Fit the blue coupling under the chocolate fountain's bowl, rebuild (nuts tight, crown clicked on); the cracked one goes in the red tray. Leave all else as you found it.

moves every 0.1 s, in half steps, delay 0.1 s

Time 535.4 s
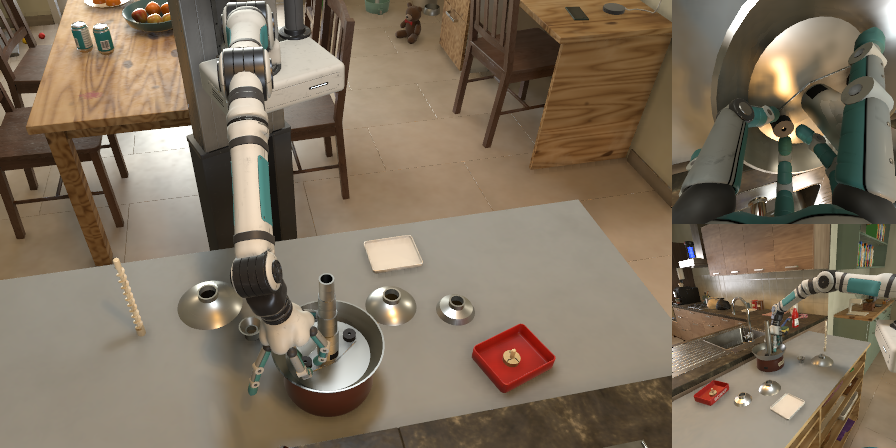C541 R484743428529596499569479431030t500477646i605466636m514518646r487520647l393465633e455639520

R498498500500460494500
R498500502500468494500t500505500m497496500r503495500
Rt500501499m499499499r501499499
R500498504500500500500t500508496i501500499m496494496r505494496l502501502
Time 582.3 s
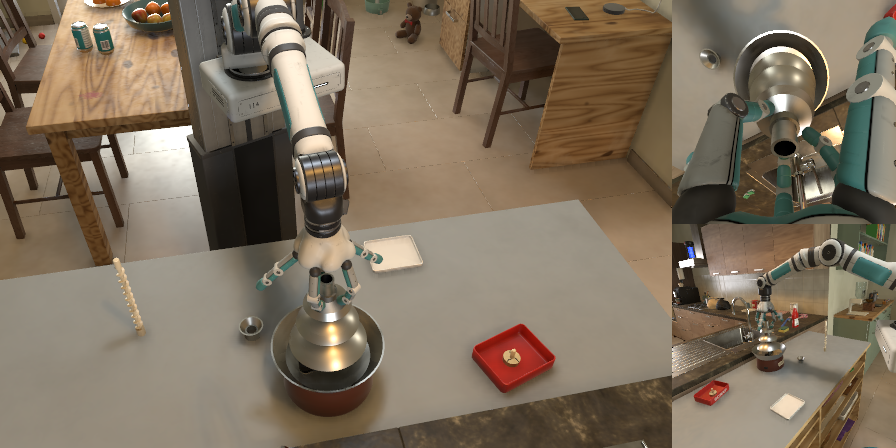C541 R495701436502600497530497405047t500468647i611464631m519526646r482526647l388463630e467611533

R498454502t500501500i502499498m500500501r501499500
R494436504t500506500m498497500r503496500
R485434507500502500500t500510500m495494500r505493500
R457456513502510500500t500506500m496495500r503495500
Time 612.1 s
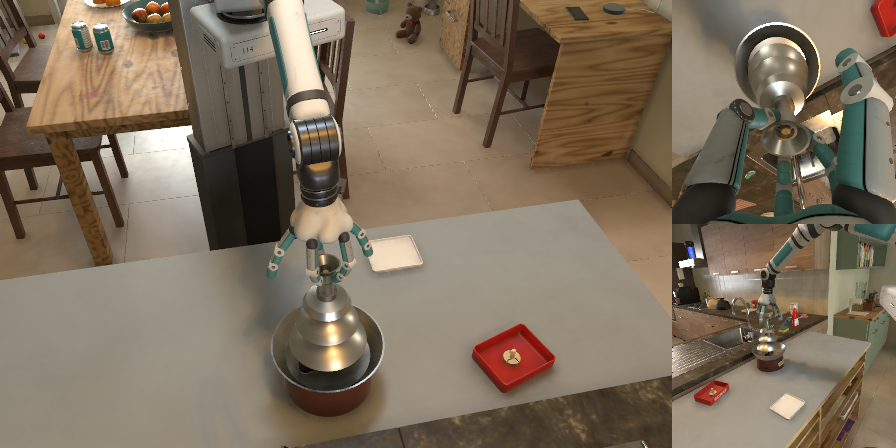C541 R495689437505599486529485406028t500480644i589471645m513519646r487518646l410471645e467577531

hold
R498500500502500502500
R500500498504500502500
R500500498504500500500
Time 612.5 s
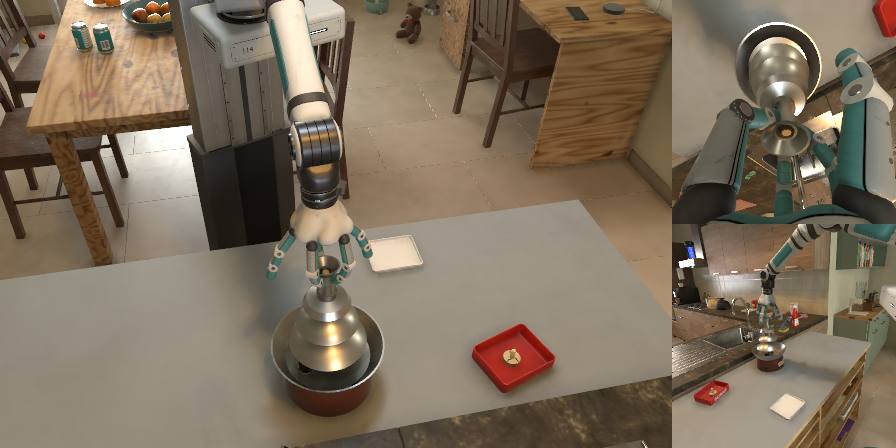C541 R495690437504599487529486405028t500480644i589471645m514519646r487518646l410471645e467578531

R498500500506500502500t500531478r525474474
R498500500508500503500
R500502500510500503500
R498502500510500503500
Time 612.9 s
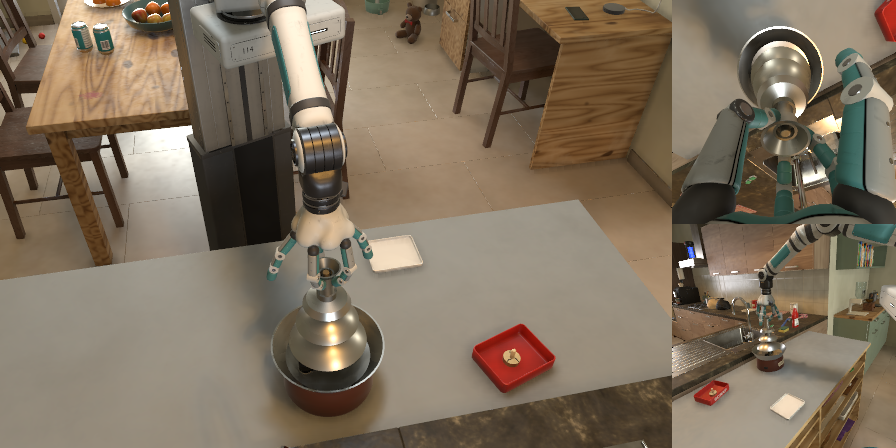C541 R495691436502600491530491405028t500480644i589471645m514519646r487518646l410471645e468581529

hold
hold
hold
R500504502
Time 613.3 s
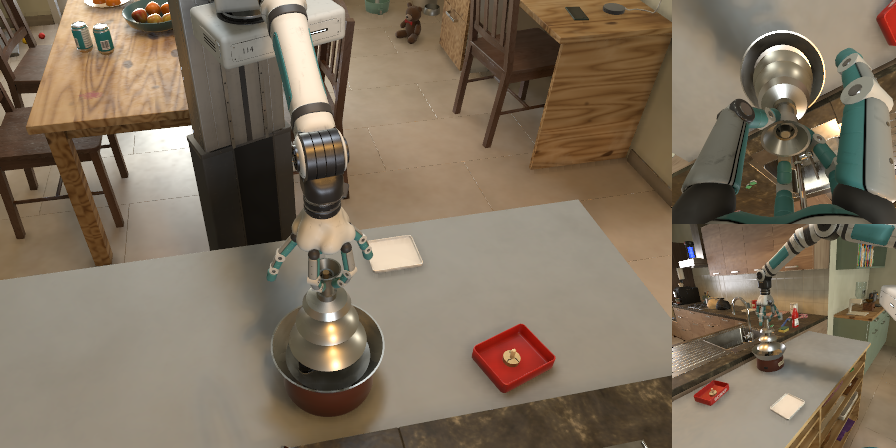C541 R495691436501600496530496405028t500480644i589471645m514518646r488518646l410471645e468585528

R500510502
R498514502m475473473
R498518502
R498524502
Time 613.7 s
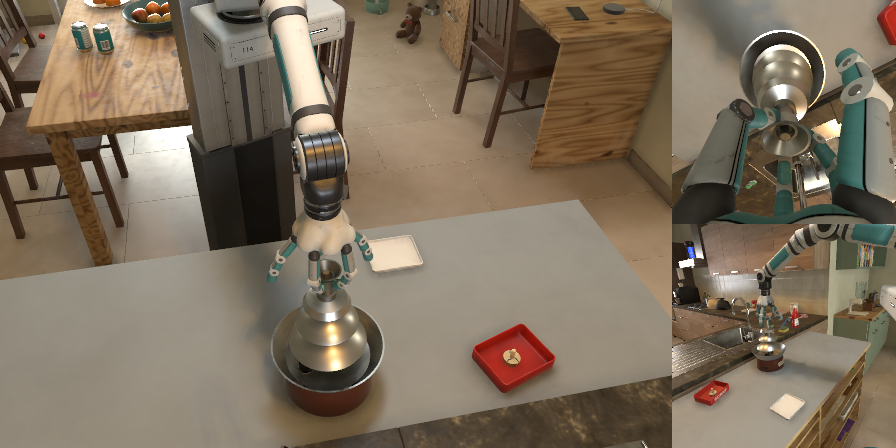C541 R495692436501600495530495405027t500480644i589471645m514518646r488518645l410471645e468585528

R498528502
R498534504t500533474m480473477r520472477
R498538504
R498538504
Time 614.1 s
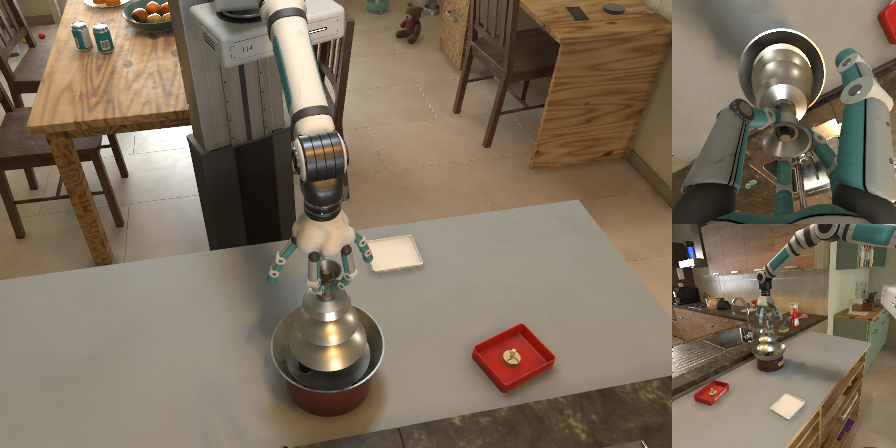C541 R495693436502600495530494405027t500480644i589471645m514518645r487517645l410471645e468587527

hold
hold
R500518502
R500508502
R500500502
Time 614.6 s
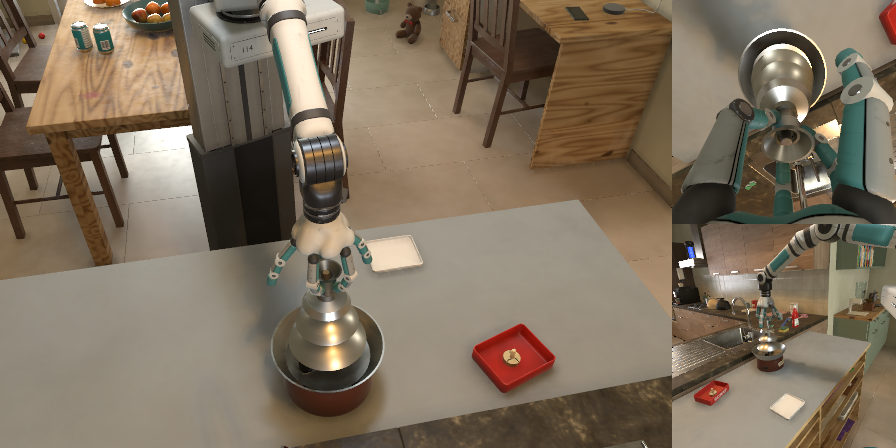C541 R495694436502600495530495405027t500481643i589471645m516519645r486516645l410471645e468587527

R500492502
R500492502
R500492502
hold
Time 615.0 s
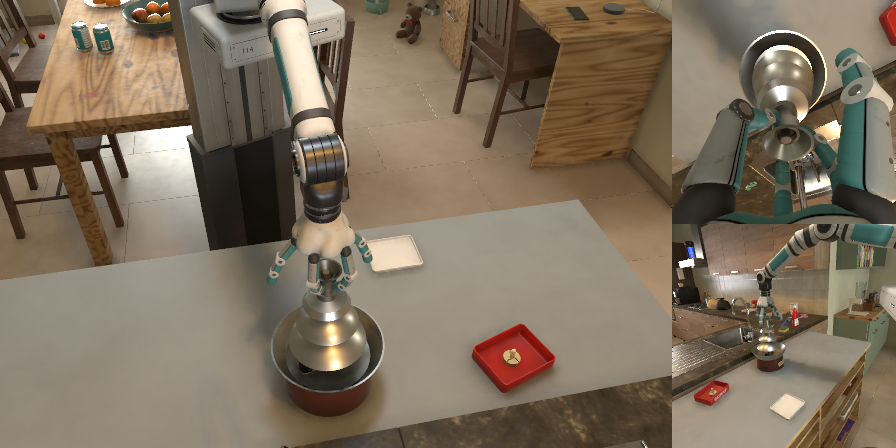C541 R495693436501600496530496405027t500481643i589471645m515519646r486516645l410471645e468586527

hold
Rt500525484m483477484r517479484
Rt500509496m494491496r506492496
Rt500499500m500499500r501500500
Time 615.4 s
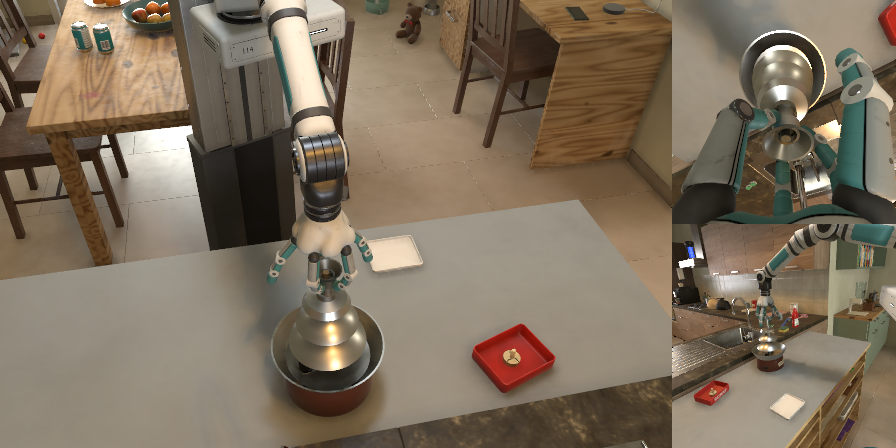C541 R495693436501600496530496405027t500481643i589471645m515520646r486516645l410471645e468586528

Rm500501500r500501500
Rt500500499m500501499
Rt500501499m500501499r500501499
Rt500499499m502502499r499502499
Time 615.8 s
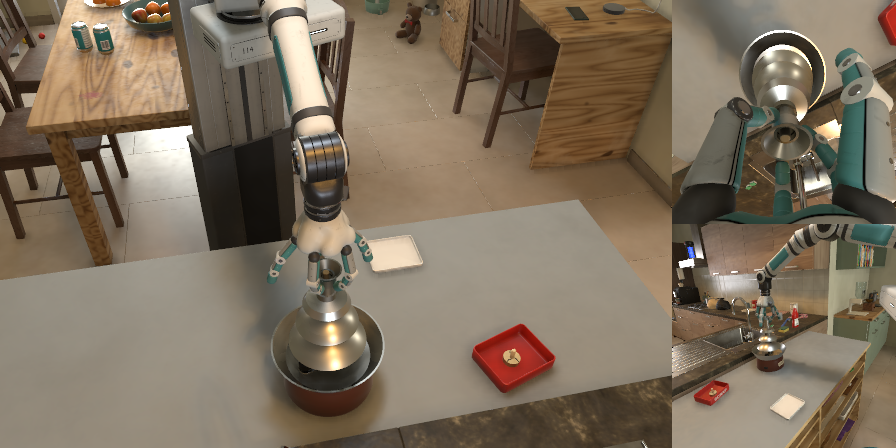C541 R495693436501600496530496405032t500478644i589471645m516521646r484517646l410471645e468586528

Rt500492500i508497496m504506500r495508500l492497496
Rt500485501i513496492m506509500r493513500l487496492
Rt500482502i513496492m507510501r493513501l487496492
Rt500485502i513496491m507510501r493512501l488496492
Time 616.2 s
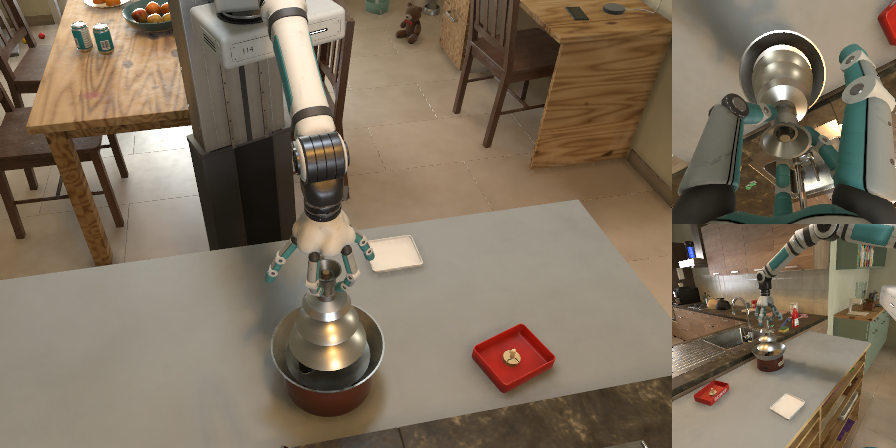C541 R495693436501600496530495405045t500471644i595469642m519526646r481524646l404469642e468586528

Rt500490502i510497493m505508501r495508501l488496491
Rt500495501i507498495l491497492
Ri506498495r498503500
Ri505498496l497499497
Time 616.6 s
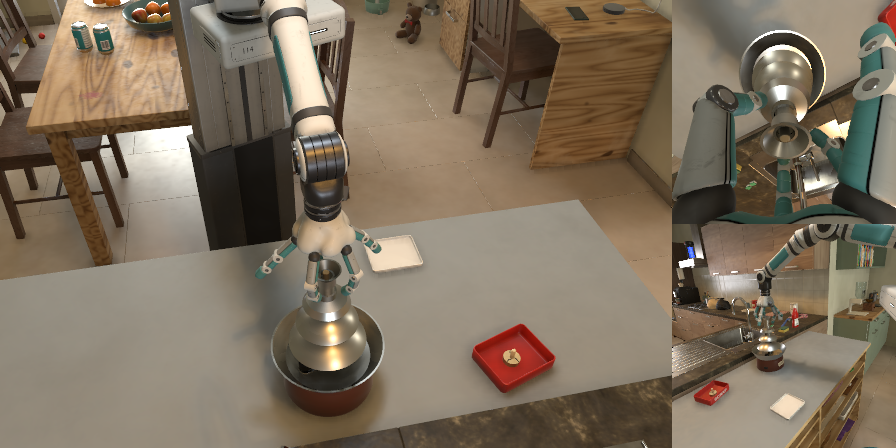C541 R495693436501600496530495405072t500455647i608465633m526535647r474535647l390465632e468586528

hold
hold
Rt500497500m502503500r498503500
Rt500493500m504506500r496505500
Rt500490500m506508500r495508500
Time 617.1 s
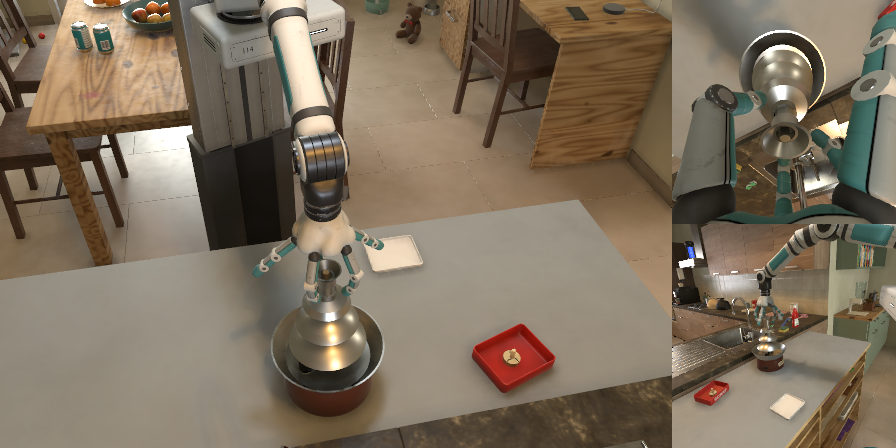C541 R495693436501600496530496405075t500454647i613463629m527537647r473537647l387464629e468586528

Rt500489500m507509500r494509500
Rt500489500m507510500r493510500
Rt500491500m506508500r494508500
hold
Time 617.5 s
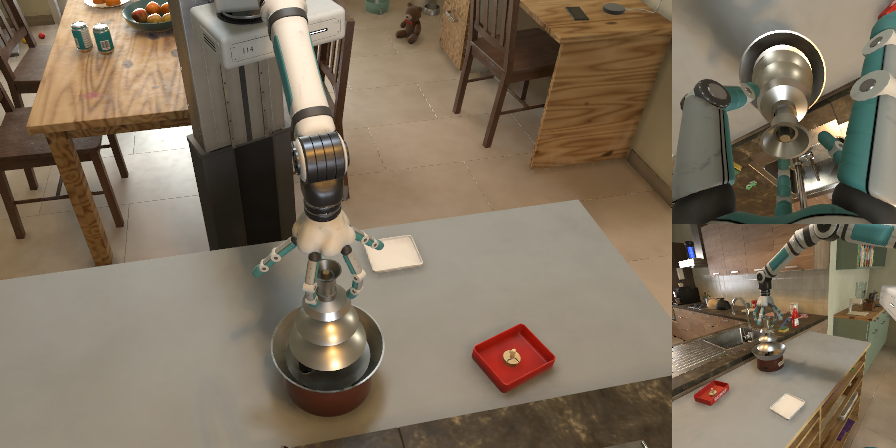C541 R495693436501600496530496405099t500442647i613463629m534546647r466546647l387464629e468586528

hold
hold
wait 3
R498520502502500500500
R500540502504500500500
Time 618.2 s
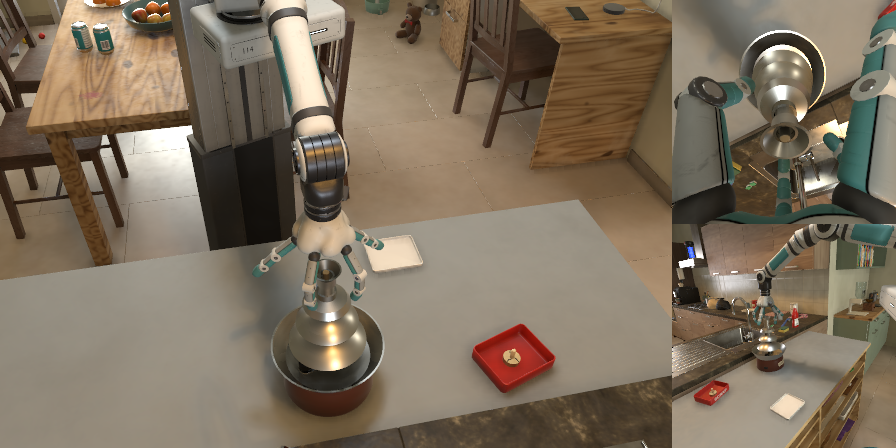C541 R495693436501600496530496405111t500436647i613463629m537551647r463551647l387464629e468586528

R500550500504500502500
R500548500504500502500
R500546502
R498540502502500500500
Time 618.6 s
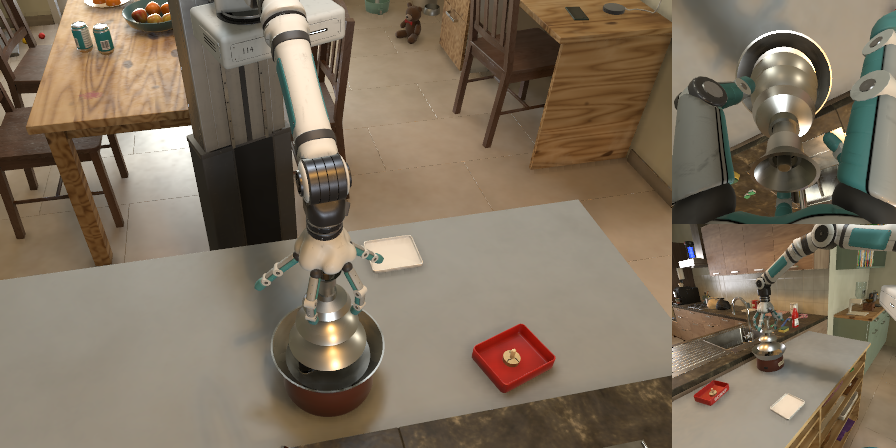C541 R495703436500600499530499405111t500436647i613463629m537551647r463551647l387464629e469595525

R498528502
R498518502
R500514502
R500516504
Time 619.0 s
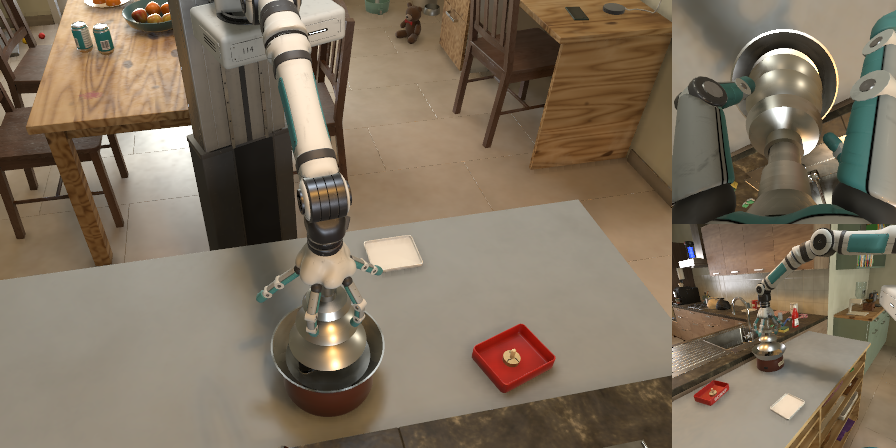C541 R495710436500600500530500405111t500436647i613463629m537551647r463551647l387464629e470600523

R498520504
R498528504
R498534506
R498540506
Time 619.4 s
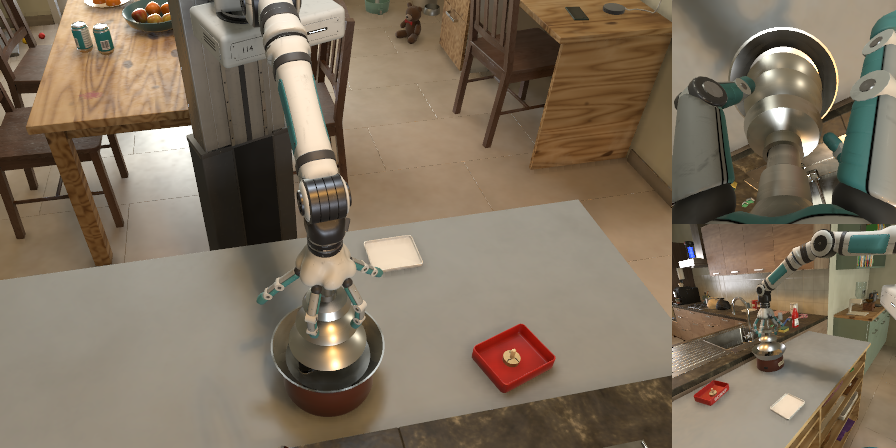C541 R495710436500600499530499405111t500436647i613463629m537551647r463551647l387464629e470602523

R498542506
hold
hold
R498522506
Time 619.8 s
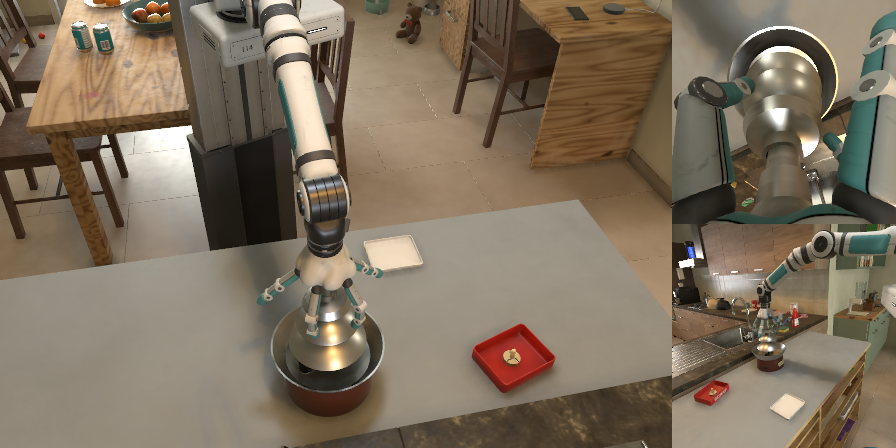C541 R495711435500600498530498405111t500436647i613463629m537551647r463551647l387464629e470603523

R497504508
R498488506
R498468504
R498450504498500500500
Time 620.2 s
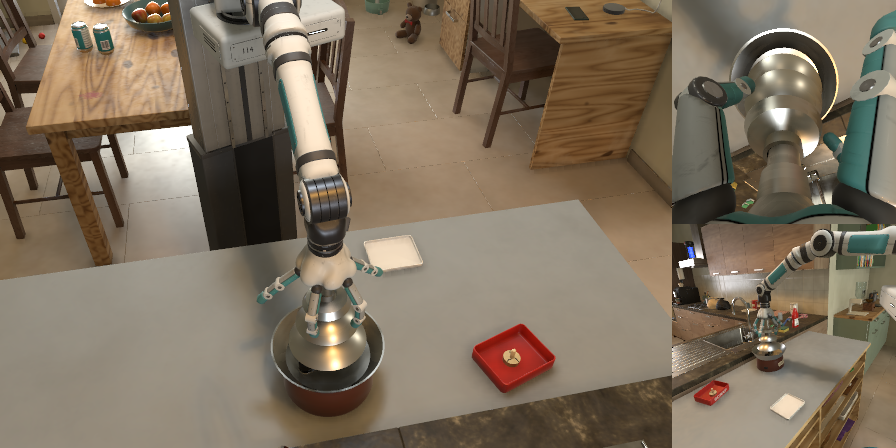C541 R495710436500600500530500405111t500436647i613463629m537551647r463551647l387464629e470601523

R498444506496500500500
R498446506496500500500
R498448504496500498500
R498454502
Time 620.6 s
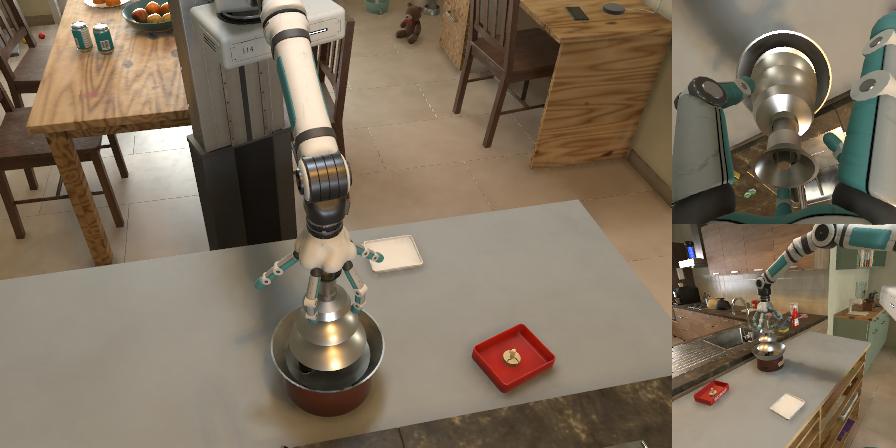C541 R495699436500600498530498405111t500436647i613463629m537551647r463551647l387464629e469591526

R498462502498500500500
R498476502
hold
hold
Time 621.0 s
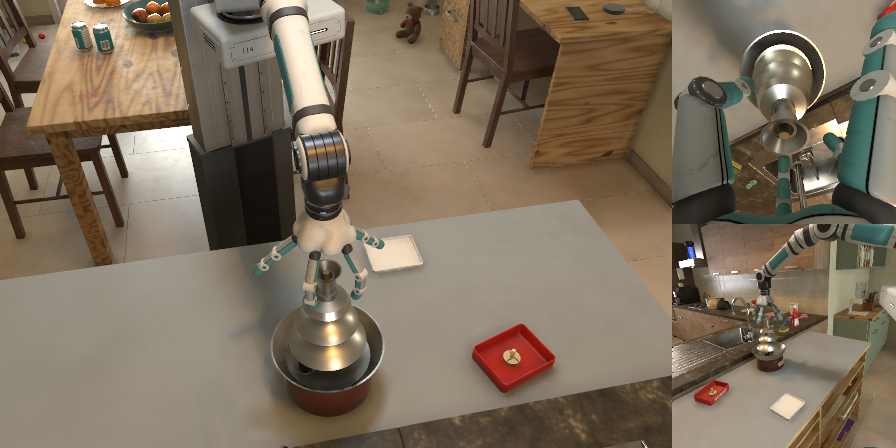C541 R495691436501600496530496405111t500436647i613463629m537551647r463551647l387464629e468585528

Rt500502500m500499500r501499500
Rt500506500m497497500r503496500
Rt500509500m495494500r505493500
Rt500511500m494492500r506491500
Rt500511500m493491500r507491500
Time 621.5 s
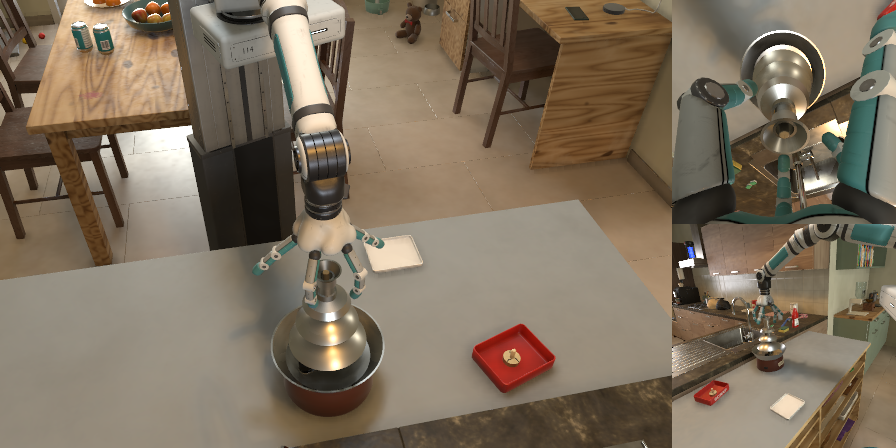C541 R495692436501600496530496405103t500441647i613463629m535549647r465548647l387464629e468586528

Rt500511500m493490500r507490500
Rt500511500m493490500r507490500
Rt500510500m493490500r507491500
Rt500505500m497495500r503496500
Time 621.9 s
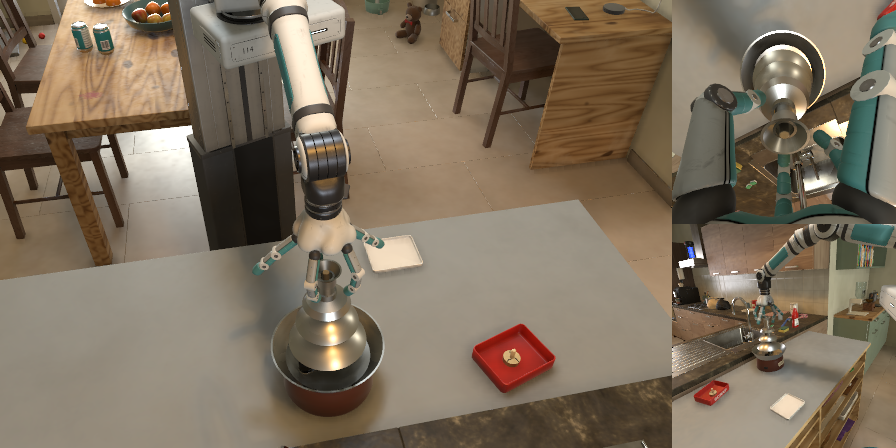C541 R495692436501600496530496405076t500455647i613463629m527538647r473537647l387464629e468586528

Rt500501500
Rt500506498i499501501m497495498r503495498l501500501
Rt500502500i500501500m498498500r501498500l500499500
Rt500503499m497497499r502497499l501500501
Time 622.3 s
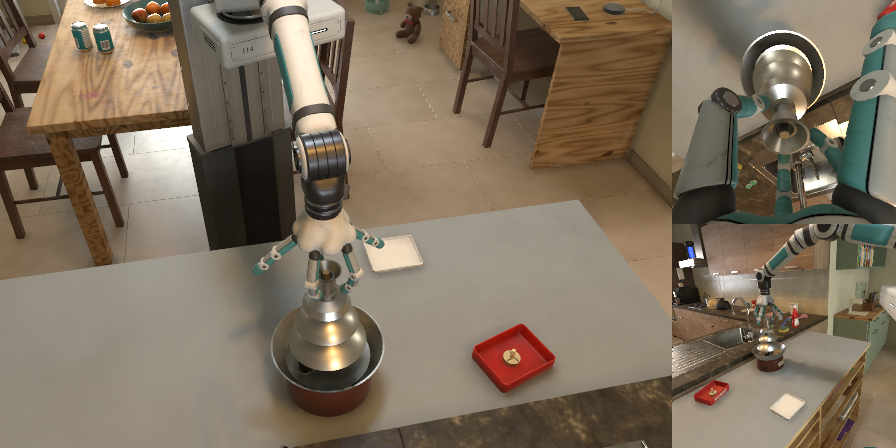C541 R495692436501600496530496405063t500461646i613463629m524532647r476532647l387464629e468586528

Rt500508498i497501503m495493498r505494498l504501503
Rt500502500i501499499m499498500r501499500l500501500
Rt500503501m498497501r502497501l498500499
Rt500504502m497496502r503496502
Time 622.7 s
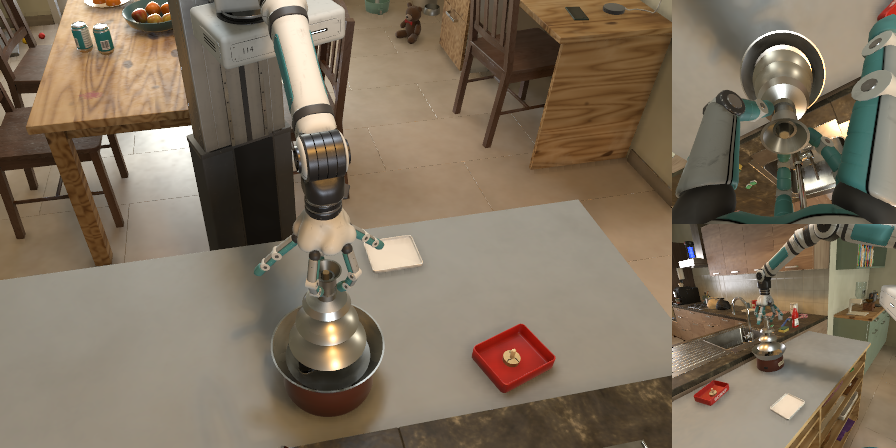C541 R495692436501600496530496405051t500467645i612464630m520527645r480528645l390464631e468586528

Rt500508501m495493501r505493501
Rt500511500m493491500r507491500
Rt500506500m496495499r507491500
Rt500505500m496495499r504495500
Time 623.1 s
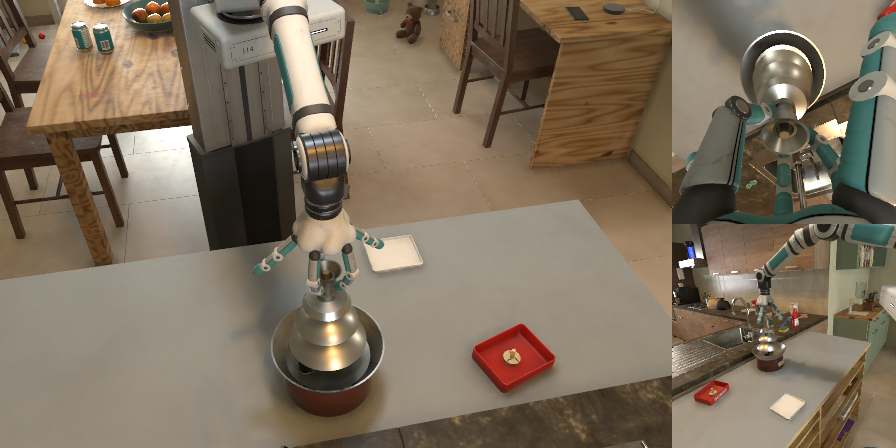C541 R495692436501600496530496405040t500473647i612463630m517523647r483523647l388464630e468586528

Rt500503499r501498499
Rt500511494i498501501m494491495r505493495l501500500
Rt500518490i495502504m490485491r509487491l504501503
Rt500521487i493502506m488483488r511485489l506502505
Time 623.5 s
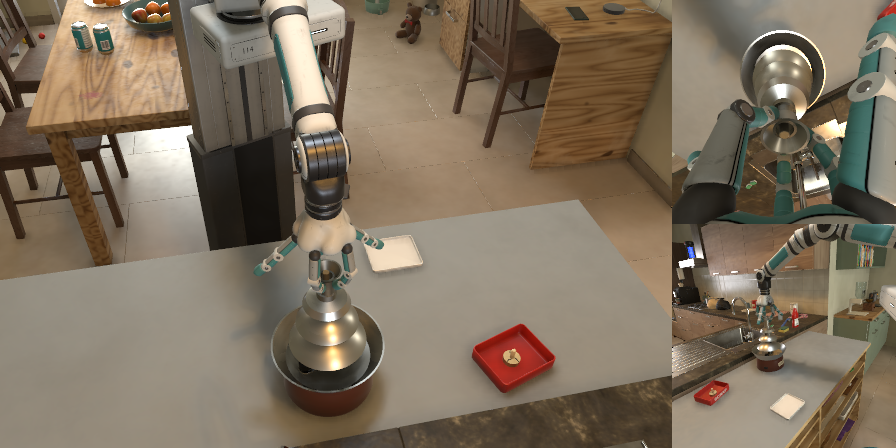C541 R495692436501600496530496405030t500478646i610464632m514519647r487518647l390465632e468586528

Rt500520488i494502505m488484489r511485490l506502504
R500496502i496501503l504501503
hold
Ri498501501
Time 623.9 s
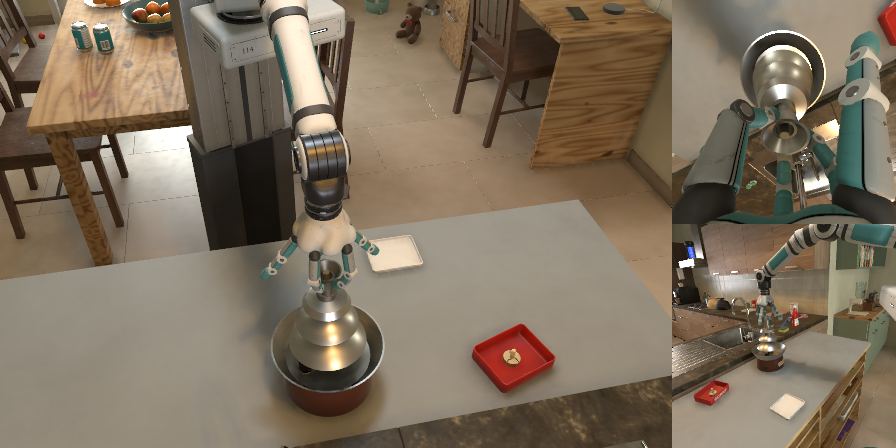C541 R495692436501600496530496405028t500478646i601467639m513519646r487518646l401468640e468586528

Rl499500499
hold
hold
R500494502
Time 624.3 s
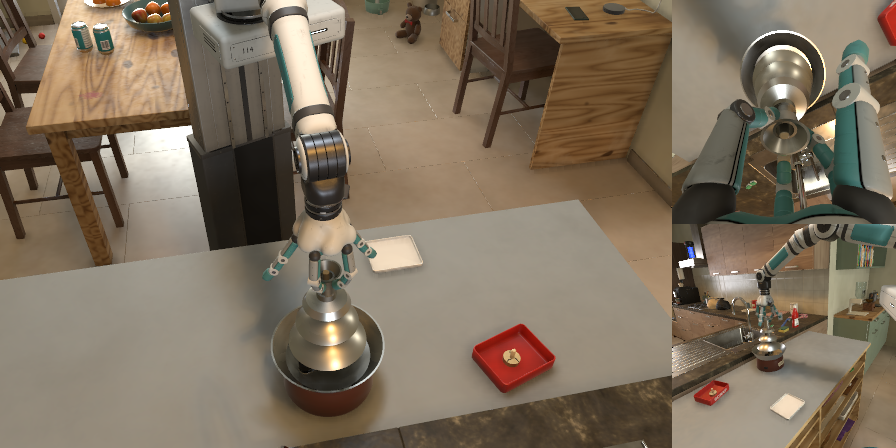C541 R495692436501600496530496405028t500478646i596469643m513519646r487518646l403469642e468586528

hold
hold
R500492502
R500488502
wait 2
Rt500515492i504499498m492487493r508489493l497499498
Rt500505498i501500499m497496498r503496498l499500499
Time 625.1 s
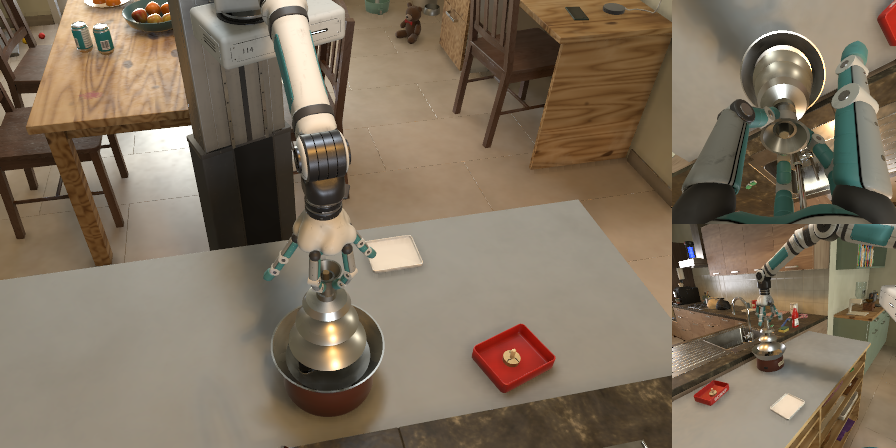C541 R495692436501600496530496405028t500478646i595469643m513519647r487518646l404469643e468585528

Rt500499500i499500500m500501500r500501500l499500500
Ri499500501
Rt500500499m500501500r499501500l498499499
R500498504m501501499
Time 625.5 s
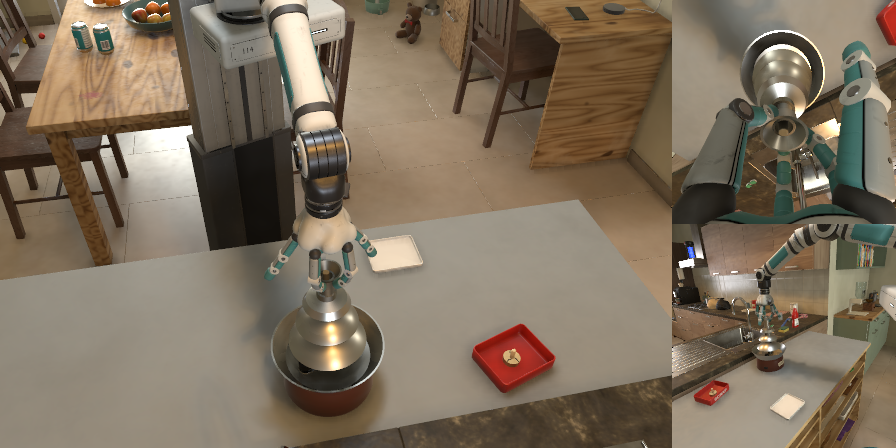C541 R495691436501600496530496405032t500475647i595469643m514519647r486519647l406470644e468585528

Rt500498499i502499499m502502499r498502499l497499498
Rt500494499i507498495m505506499r496506499l493498495
Rt500489499i508497494m506508500r493510499l491497493
Rt500488500i511496491m507509500r493510500l487495489
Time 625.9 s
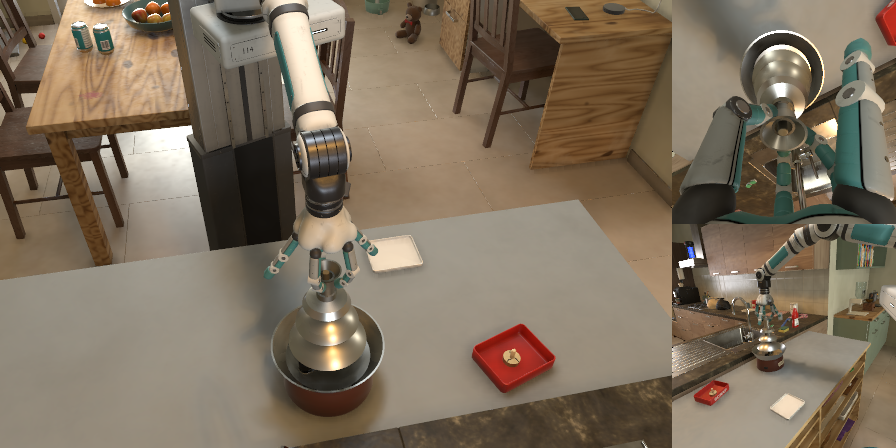C541 R495690436501600496530496405038t500473646i598468641m516522646r484522646l403469642e469585528

Rt500489501m506509501r494509501
Rt500494501l491497493
Rl494498495
Rm501501500r499501500
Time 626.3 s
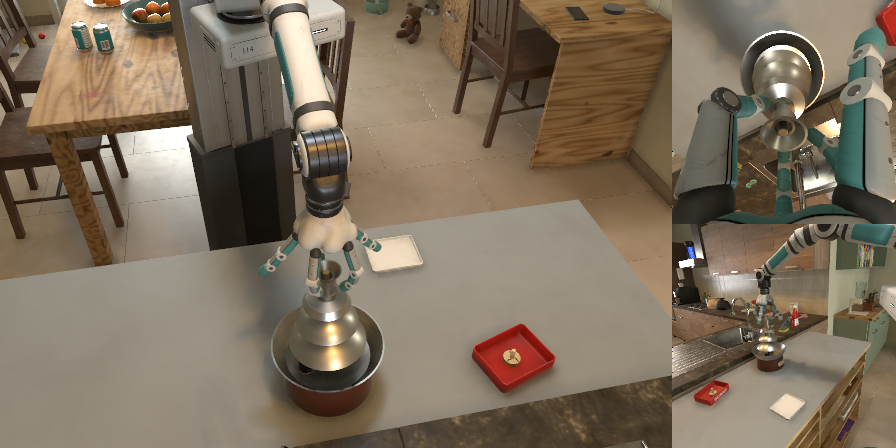C541 R495690436501600496530496405063t500460646i605466636m523532647r477532647l395466636e469585528

Rl496499496
Rl496499496
hold
hold
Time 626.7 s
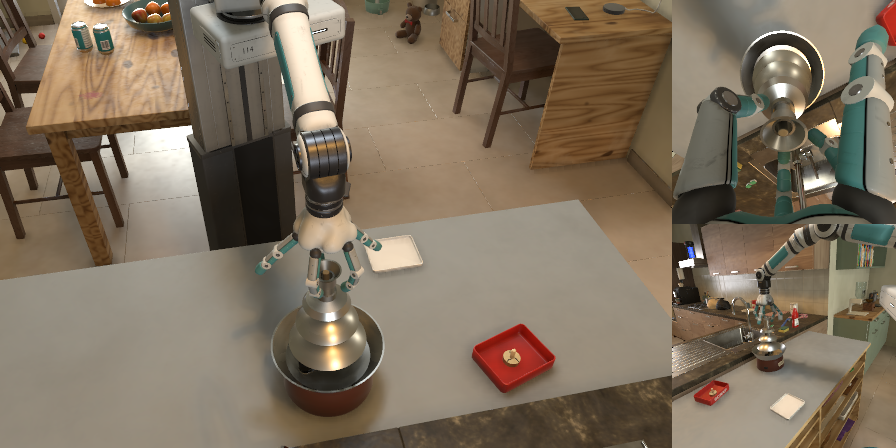C541 R495690436501600496530496405065t500459647i606465636m524533647r476533647l390464631e469585528

hold
hold
R498500502
hold
hold
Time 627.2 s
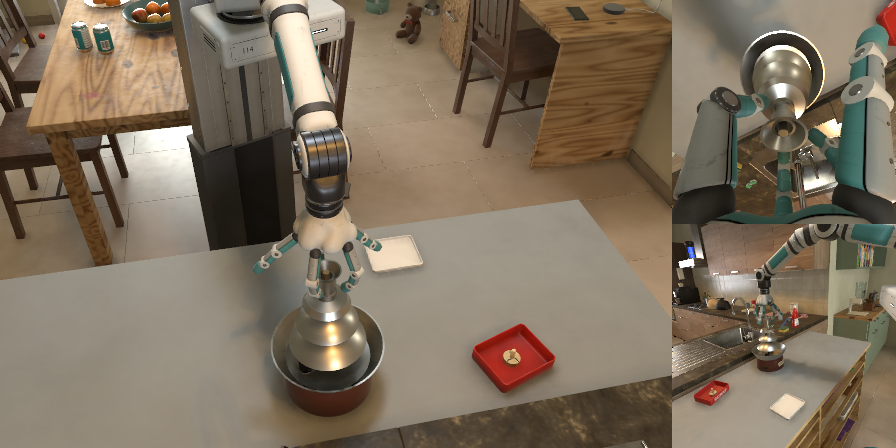C541 R495691436501600496530496405065t500459647i606465636m524533647r476533647l388464629e469585528

hold
R498472504
R495448508
R488440531
R479448561
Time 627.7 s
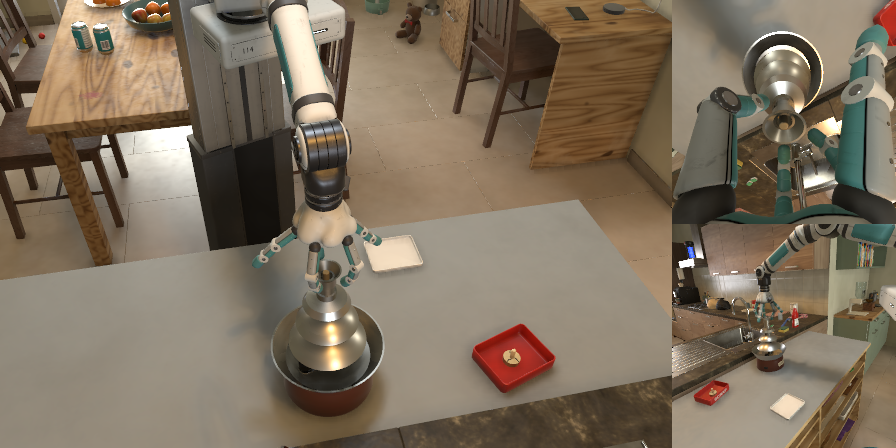C541 R495686437501600496530496405065t500459647i606465636m524533647r476533647l388464629e468582529

R471458584
R466470596
R466476598
R469480590
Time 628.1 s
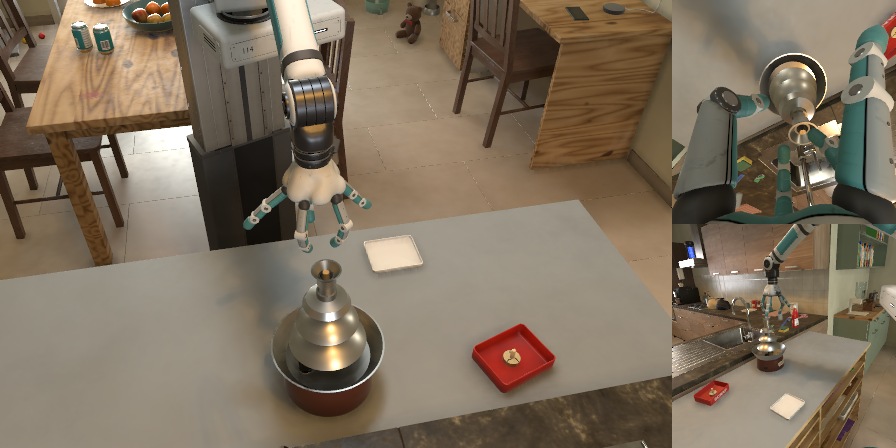C541 R491677450501600496530495405065t500459647i606465636m524533647r476533647l388464629e465562541

R476484572
R482488551
R490494527
hold
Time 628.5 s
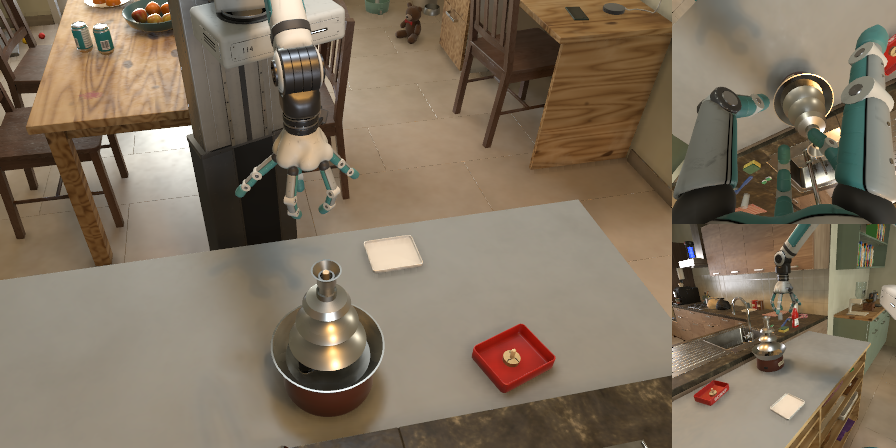C541 R485673469501600495530495405065t500459647i606465635m524533647r476533647l388464629e461551551

hold
hold
hold
hold
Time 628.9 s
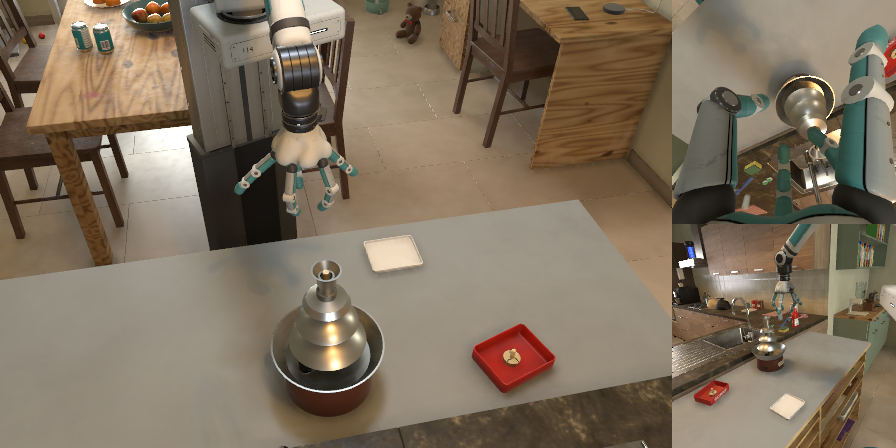C541 R485673470501600496530496405065t500459647i606465635m524533647r476533647l388464629e461550551

hold
hold
hold
hold
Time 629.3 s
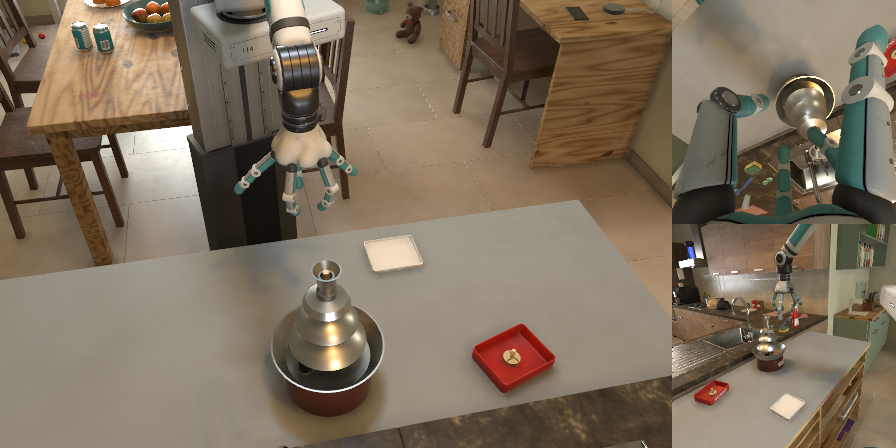C541 R485673470501600496530496405065t500459647i606465635m524533647r476533647l388464629e461550551

hold
hold
hold
hold
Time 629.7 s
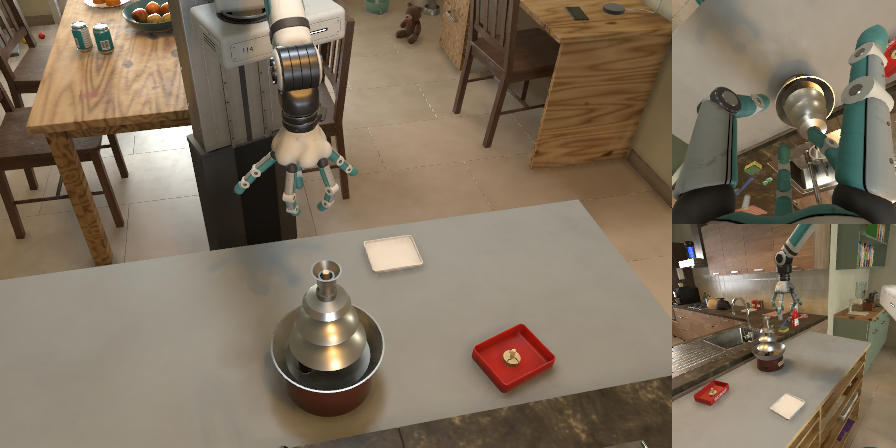C541 R485673470501600496530496405065t500459647i606465635m524533647r476533647l388464629e461550551

done
